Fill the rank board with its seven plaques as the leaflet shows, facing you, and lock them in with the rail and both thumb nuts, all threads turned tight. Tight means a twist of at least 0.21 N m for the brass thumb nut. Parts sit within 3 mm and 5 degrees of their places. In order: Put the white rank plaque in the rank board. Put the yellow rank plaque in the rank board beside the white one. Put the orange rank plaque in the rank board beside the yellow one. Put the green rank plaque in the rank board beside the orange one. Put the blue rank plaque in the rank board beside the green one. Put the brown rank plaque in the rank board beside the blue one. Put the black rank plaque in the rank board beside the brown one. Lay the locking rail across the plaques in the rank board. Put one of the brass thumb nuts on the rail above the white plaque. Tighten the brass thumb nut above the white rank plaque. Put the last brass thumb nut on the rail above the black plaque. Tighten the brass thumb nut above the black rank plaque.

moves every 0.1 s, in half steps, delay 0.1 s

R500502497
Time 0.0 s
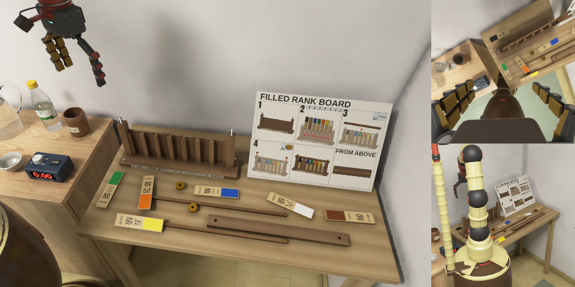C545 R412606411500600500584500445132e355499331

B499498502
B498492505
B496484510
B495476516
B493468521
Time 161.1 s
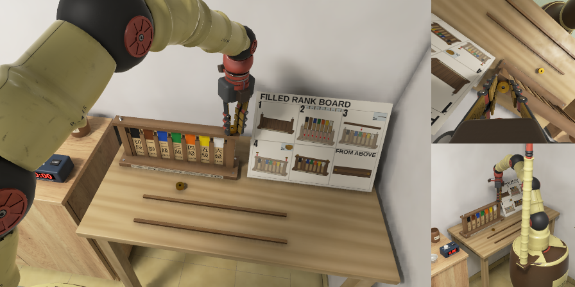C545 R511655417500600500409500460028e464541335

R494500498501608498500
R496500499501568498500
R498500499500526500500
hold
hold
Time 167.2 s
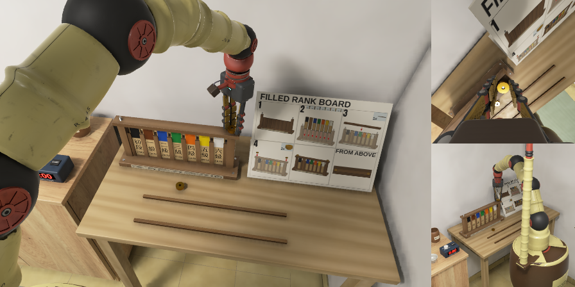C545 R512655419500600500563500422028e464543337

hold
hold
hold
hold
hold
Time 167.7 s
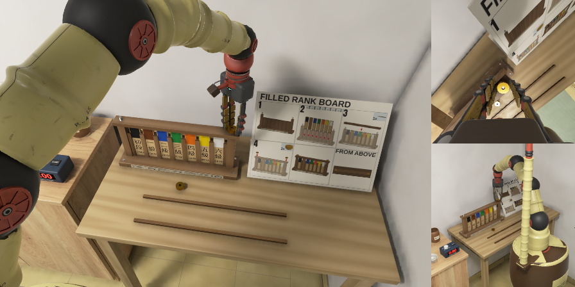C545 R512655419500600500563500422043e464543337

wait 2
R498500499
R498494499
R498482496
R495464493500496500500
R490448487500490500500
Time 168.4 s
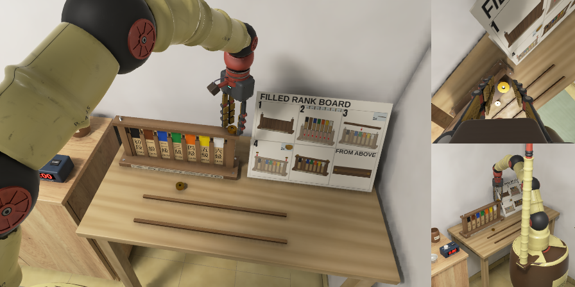C545 R512653419500600500562500422044e464542336

R479448475500480500500
R468458464500472500500
R456482452500466500500
R449502449500464500500
R442526448499464502500
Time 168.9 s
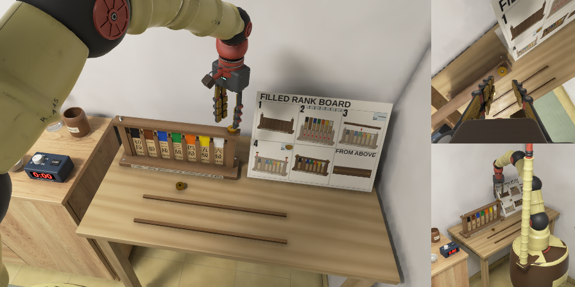C545 R506642412500600501577500436044e458531328

R438538450499464502500
R438550453499462502500
R439556458500462500500
R438562465500464500500
R440566472500464500500
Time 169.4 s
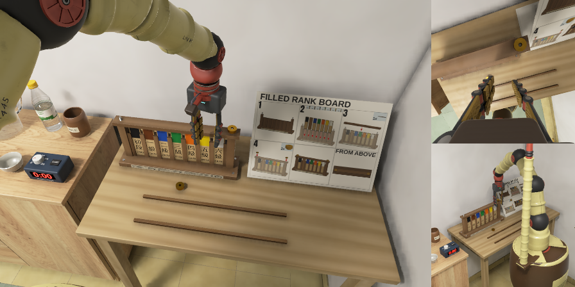C545 R490653400500600500594500465044e451526322

R444570480499464502500
R447572486499464502500
R451572491500462500500
R455572495500462500500
R462570500502464501500
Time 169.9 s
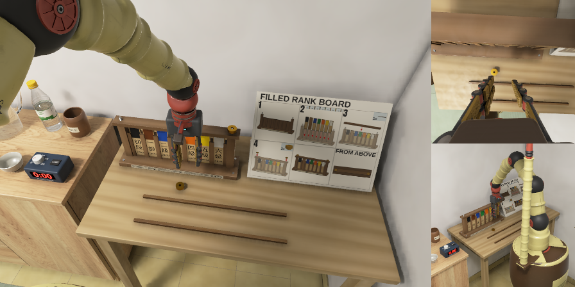C545 R476671396500600500600500498044e447531326

R468568505502466501500
R475564506502472501500
R483558505502480501500
R493542499500488500500
R497524500
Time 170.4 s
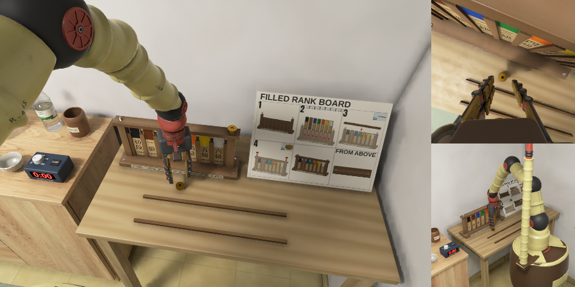C545 R468689397500600500597500526044e446540334

R500508500
hold
Re497506487
hold
hold
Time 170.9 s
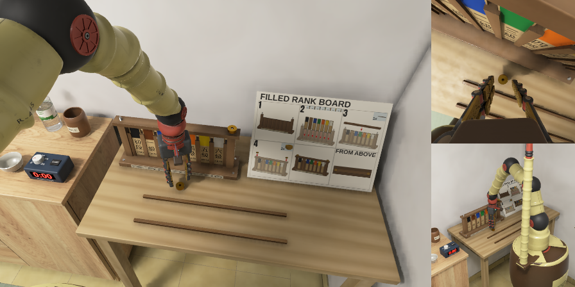C545 R468692397500600500596500528044e446542335

R500510497
R498520496
R498532496
R500536497
R499536494
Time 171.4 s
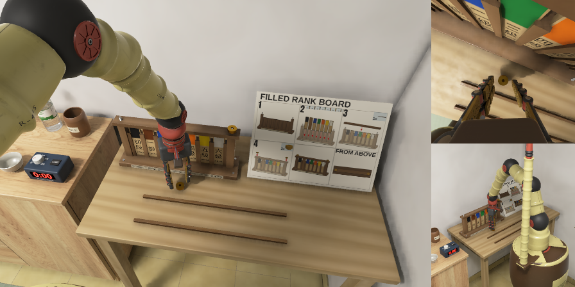C545 R468695397500600499596500528044e447544336

R498528496502500501473
R498518499
R501512498
hold
hold
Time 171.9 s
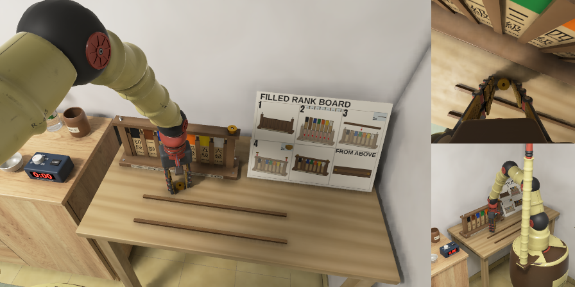C545 R467702397499600500596501528040e448549339

hold
hold
hold
hold
R498490499
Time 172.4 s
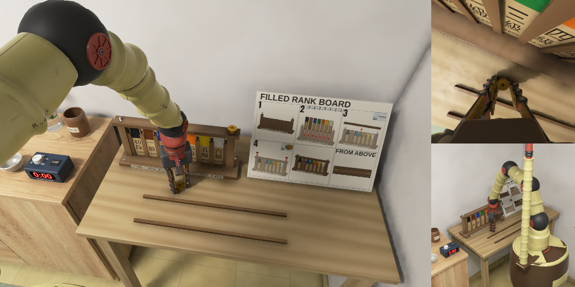C545 R468702397499600500596501528028e448549339

R497480497500496500500
R491464498501488498500
R483452496500480500500
R474444497500472500500
R466446498500466500500
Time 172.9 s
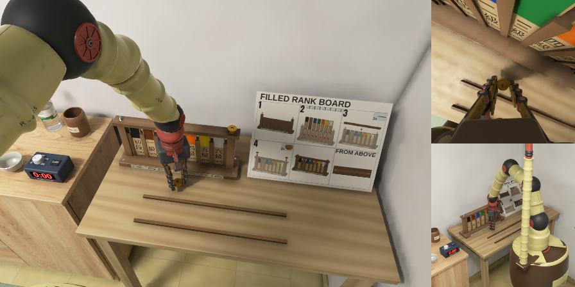C545 R466695396500600500593500536028e446543335

R459446500499462502500
R452444505499462502500
R450444508499462502500
R447444511500462500500
R446442516500462500500
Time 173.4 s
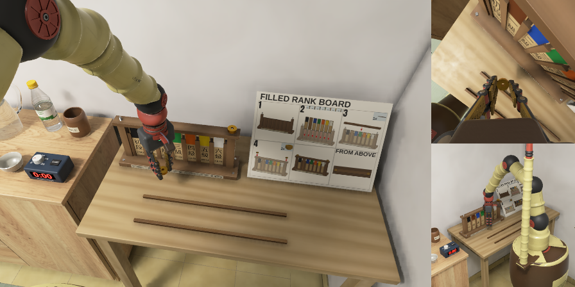C545 R454680397500600500577500564028e438534329

R444444522500462500500
R443444526499462502500
R442444530499462502500
R442446533499462502500
R444448537500462503500
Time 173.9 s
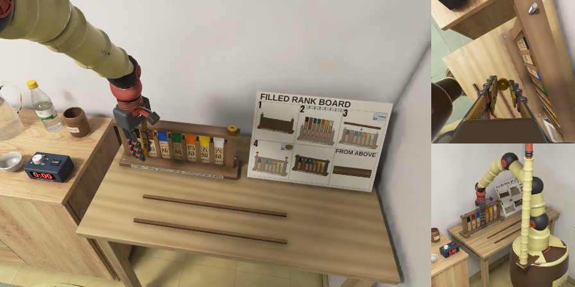C545 R440665404500600500550500587028e429527326

R446450541500462503500
R446452544502462501500
R447458547500462500500
R450462550500462500500
R456470549502464501500
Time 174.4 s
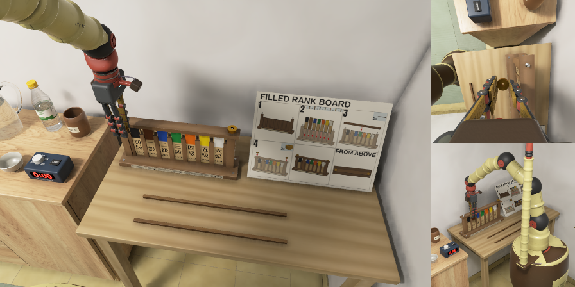C545 R425651415500600499517501599028e423526328

R461476546502466501500
R469486539502468501500
R474492533502472501500
R483502525502478501500
R489508517502482501500
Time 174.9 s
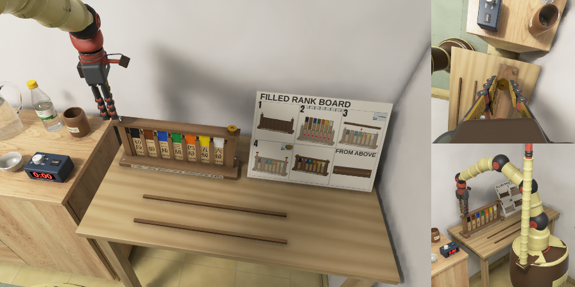C545 R415646427500600499486501599028e418529334

R495518509500488500500
R496520505
R499518502
R501512498502500501500
hold
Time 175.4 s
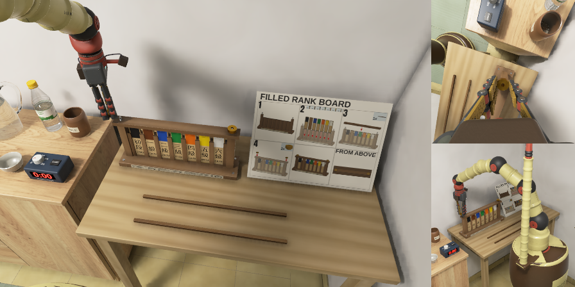C545 R412650430500600499477501597028e417533338

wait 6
R503500497
hold
hold
hold
R506500499
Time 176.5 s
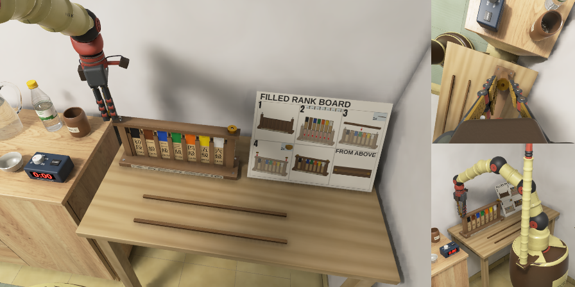C545 R413650430500600500477500597028e417533337

R512502502
R522504505
R529506505
R527506504
R520506503
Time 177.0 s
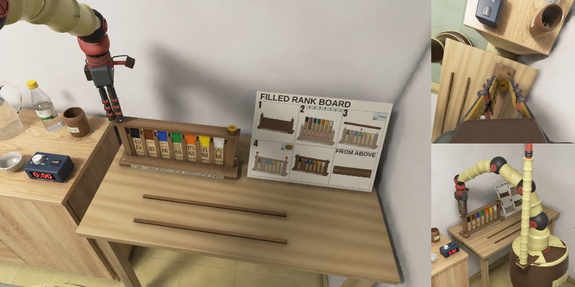C545 R417651431500600500477500597028e419534339

R512508502
R506508499
R503510497
R501512498
R501516498
